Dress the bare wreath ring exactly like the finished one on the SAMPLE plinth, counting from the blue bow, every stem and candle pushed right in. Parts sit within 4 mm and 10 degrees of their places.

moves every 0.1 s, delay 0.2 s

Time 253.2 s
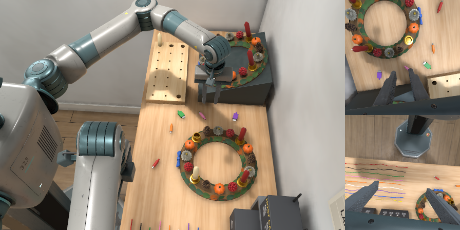C555 R465683317500600500514500599128e455639236 L531732430502600500401501511033e469673489

L451500558500497501500
L453499559
L455499561500497501500
L458499562
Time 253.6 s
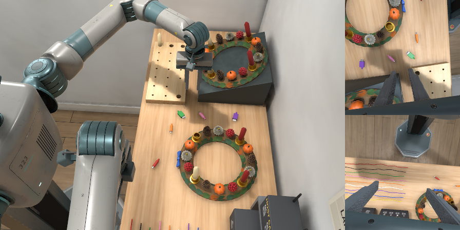C555 R465683317500600500514500599128e455639236 L515732448501600500400501508033e450674503

L460499564500497501500
L463499565
L466499566500497500500
L468499567501497500500
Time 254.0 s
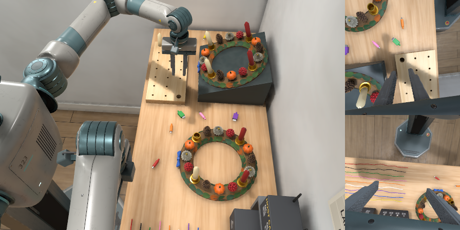C555 R465683317500600500514500599128e455639236 L502732468501600500400501506033e431677513

L471499568e454508510
L473498569501497501500e460508508
L476498570e465508505
L478498571501497500500e470506504
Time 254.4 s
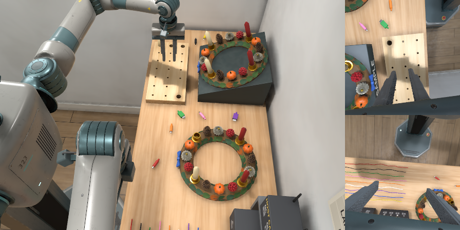C555 R465683317500600500514500599128e455639236 L492732489501600500400501503033e413680519

L480499572501497500500e476505501
L482500572e482504500
L485503573501498500500e489502500
L487507573501497500500e494502500
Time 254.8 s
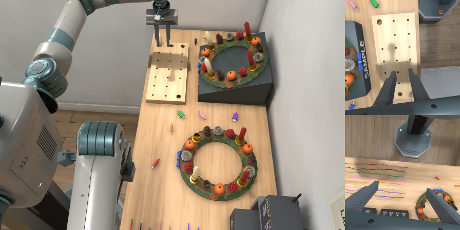C555 R465683317500600500514500599128e455639236 L485732512500600499400500500033e402682520

L490514571e500501500
L492522566501497500500
L494528551
L496530534
